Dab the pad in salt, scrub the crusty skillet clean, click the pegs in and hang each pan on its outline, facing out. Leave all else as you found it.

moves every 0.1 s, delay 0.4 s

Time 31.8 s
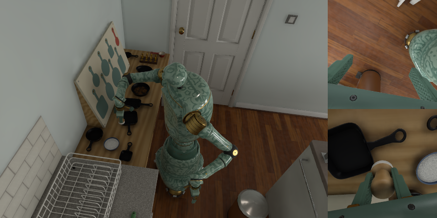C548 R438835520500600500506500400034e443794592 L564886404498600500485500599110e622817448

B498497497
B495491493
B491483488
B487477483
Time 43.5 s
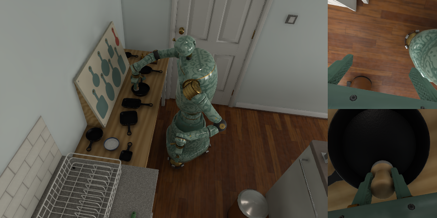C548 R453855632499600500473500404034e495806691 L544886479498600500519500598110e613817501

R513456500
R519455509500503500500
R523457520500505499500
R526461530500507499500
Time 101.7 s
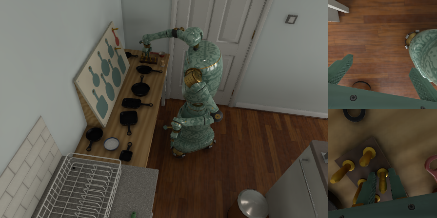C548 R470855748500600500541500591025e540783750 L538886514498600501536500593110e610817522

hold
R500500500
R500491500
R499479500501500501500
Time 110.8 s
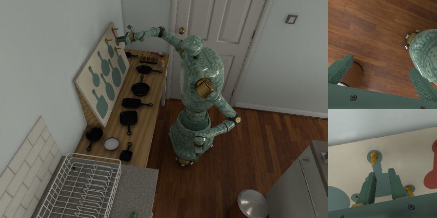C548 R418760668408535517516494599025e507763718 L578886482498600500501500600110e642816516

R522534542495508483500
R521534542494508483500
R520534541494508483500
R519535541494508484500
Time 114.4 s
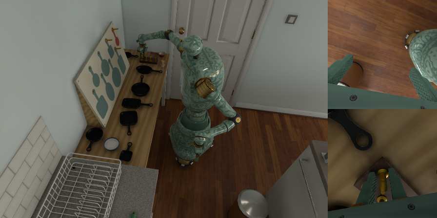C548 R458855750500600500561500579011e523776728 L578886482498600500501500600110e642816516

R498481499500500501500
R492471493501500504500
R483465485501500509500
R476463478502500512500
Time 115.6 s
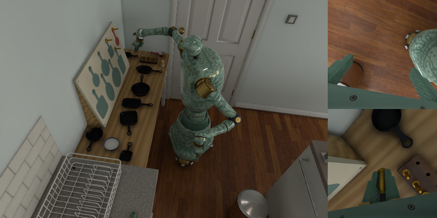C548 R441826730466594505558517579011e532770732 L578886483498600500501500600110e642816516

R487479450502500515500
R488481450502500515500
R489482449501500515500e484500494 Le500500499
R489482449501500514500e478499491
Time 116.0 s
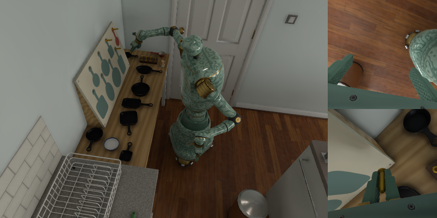C548 R434815710446584508553527580011e532769732 L578886483498600500501500600110e642816516

R489481449502499514500e474499488
R489484448502500514500
R488483448502500515500
R487483449502500514500
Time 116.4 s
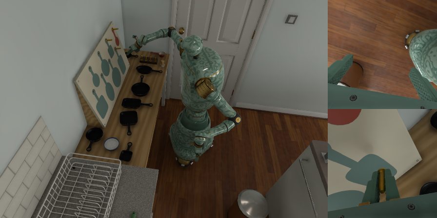C548 R429807689429570510546536581011e525769729 L578886483498600500501500600110e642816516

R487483450501500514500
R485481450501500514500
R483480452502500514500
R482481455502500513500
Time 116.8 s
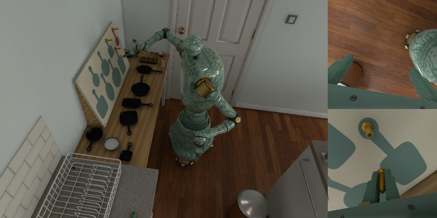C548 R424800667416554512538541583011e510770721 L578886482498600500501500600110e642816516

R483481459502499512500e474500467
R487484469501499509500
R492489480501500507500
R496495490
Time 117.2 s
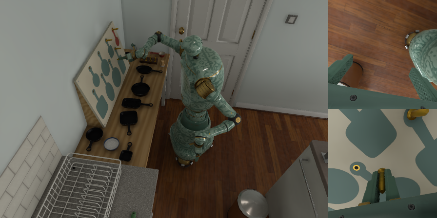C548 R417792647408536513530546583011e495772706 L578886482498600500501500600110e642816516

hold
hold
hold
hold
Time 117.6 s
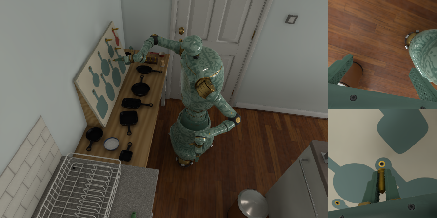C548 R412787637404526514525548584011e490772698 L578886482498600500501500600110e642816516

hold
R501499501
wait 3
R492502503
R485505505
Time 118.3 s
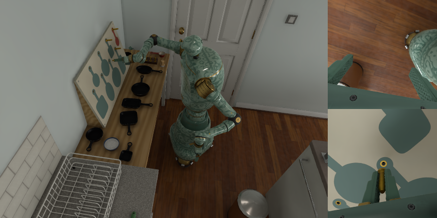C548 R412787637404526514525548584011e490772698 L578886482498600500501500600110e642816516

R483506504
R485504503
R487503502
R487502502
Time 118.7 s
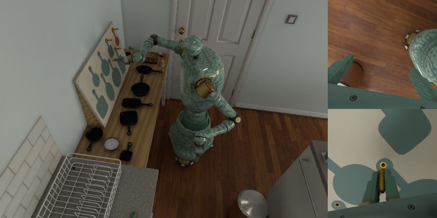C548 R409788638404526514525548584011e490772698 L578886482498600500501500600110e642816516

R485503503
R483504503
R489503502
R496501502
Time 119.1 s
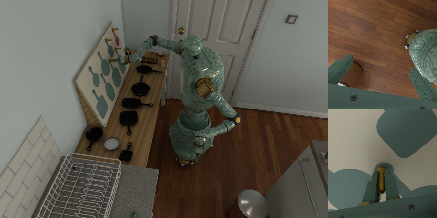C548 R403790639404526513525548584011e489773696 L578886482498600500501500600110e642816516

hold
hold
R497501501
hold
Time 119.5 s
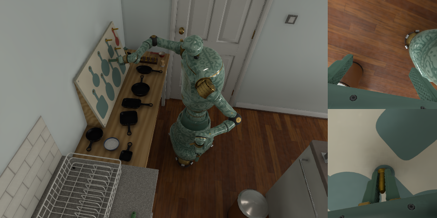C548 R401791639404526513525548584011e488773695 L579886482498600500501500600110e642816516

R497500501
R500500501
R502499500
R503499500
hold
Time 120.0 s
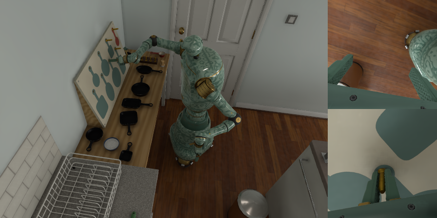C548 R401791639404526513525548584011e488773695 L578886482498600500501500600110e642816516

hold
R501500500500500500514
R500500500
hold
R501499500
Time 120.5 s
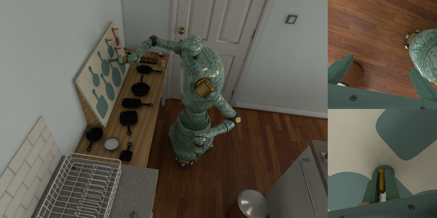C548 R401791639404526513525548584011e488773696 L578886482498600500501500600110e642816516

R509497499
R520494498e503496506
R533491496e505495509
R542490498500500499500
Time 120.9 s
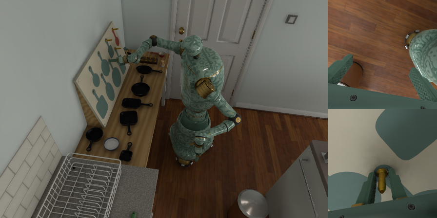C548 R401791639404526513525548584025e488773696 L578886482498600500501500600110e642816516

R543498512499500494500
R540508528498500489500
R536514539498500486500
R534517542498500485500
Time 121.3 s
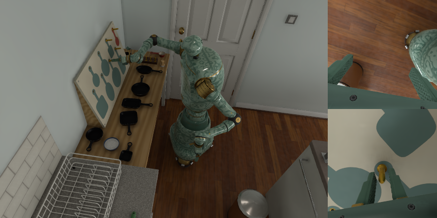C548 R411788638404526513524548584025e491772699 L578886482498600500501500600110e642816516

R534517543498501484500
R534517543498501483500
R534517543498500482500
R534517543498500482500
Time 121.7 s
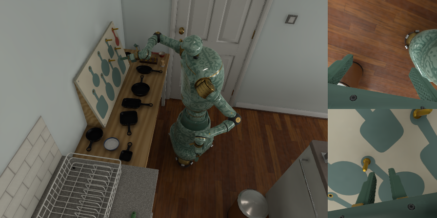C548 R427791650409541512531545583025e503771714 L578886483498600500501500600110e642816516

R534518544497500482500
R534519544497500481500
R533519543498500481500
R533520542498501482500
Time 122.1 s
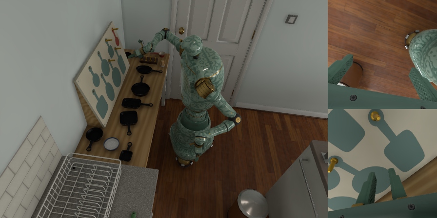C548 R442798668422561511542539582025e521769727 L578886482498600500501500600110e642816516

R533521542498501482500e538502508
R533522542497500482500e536503505
R531523542497500483500e532502503
R531525541498500483500e528501502
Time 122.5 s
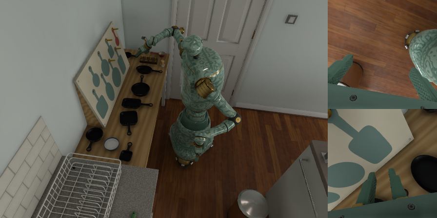C548 R456806686440580508551530581025e541768734 L578886483498600500501500600110e642816516

R530526540499500484500
R530527540499500484500
R529528539498501485500
R528529538498501486500
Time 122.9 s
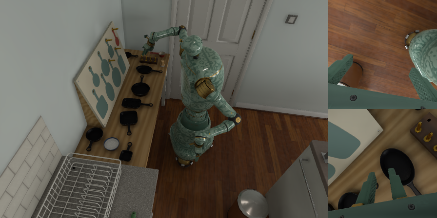C548 R469816704462592505557519580025e555769736 L578886483498600500501500600110e642816516

R526528536499500487500
R523526533499500489500
R518521525499500491500e501503500
R512514517500500494500
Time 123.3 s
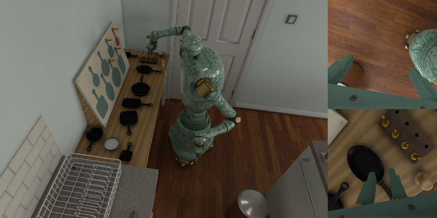C548 R482828720483599502560509579025e562768735 L578886483498600500501500600110e642816516

R506506508
hold
hold
R500500500
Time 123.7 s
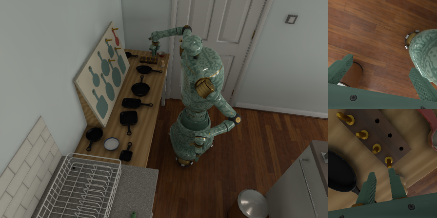C548 R491838733498600499561501579025e562768735 L578886483498600500501500600110e642816516

R500502500
R500509500
R499518501
R499526501
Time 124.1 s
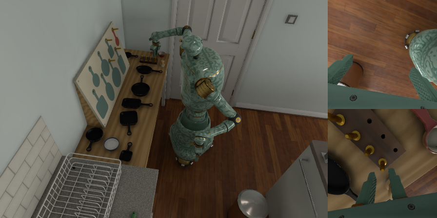C548 R492839734500600500561500579025e563768735 L578886482498600500501500600110e642816516

R500529500
R500527500500500500500
R500521500
R500511500
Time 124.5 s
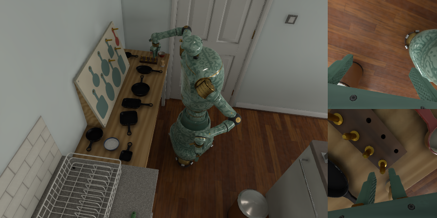C548 R491844734500600500561500579025e561769736 L578886482498600500501500600110e642816516

R500503500
hold
hold
R501500500500500500475
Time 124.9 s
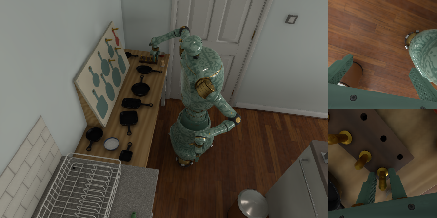C548 R491855734500600500561500579025e557770736 L578886483498600500501500600110e642816516

hold
R501501500
hold
R500501500
R500492500
